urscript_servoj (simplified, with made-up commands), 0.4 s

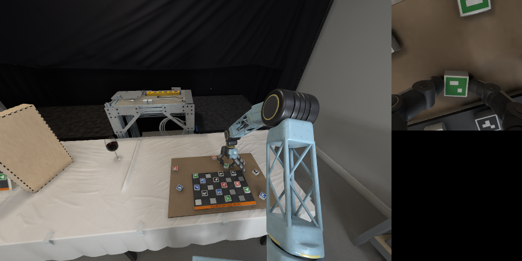R joints 7 44 14 99 -15 39 118, 749 36 779, 0 0 -100, -22 -98 0, 32, tips 0 -30 176, 30 122 160, 0 25 178, -30 123 159. Torso joints 417. Base. Head 5 35. Camera 28 210 1585, 81 6 -58, 8 -100 0
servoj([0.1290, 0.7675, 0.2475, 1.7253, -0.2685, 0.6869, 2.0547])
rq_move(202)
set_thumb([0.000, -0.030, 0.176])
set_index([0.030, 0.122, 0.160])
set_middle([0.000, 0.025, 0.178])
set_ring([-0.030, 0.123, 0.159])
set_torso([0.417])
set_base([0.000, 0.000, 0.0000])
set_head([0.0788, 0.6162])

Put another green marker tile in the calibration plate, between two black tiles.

servoj([0.1326, 0.7535, 0.2506, 1.7253, -0.2632, 0.7011, 2.0490])
rq_move(232)
set_thumb([0.000, -0.013, 0.170])
set_index([0.030, 0.111, 0.168])
set_middle([0.000, 0.000, 0.168])
set_ring([-0.030, 0.112, 0.168])
set_base([0.000, 0.000, -0.0001])
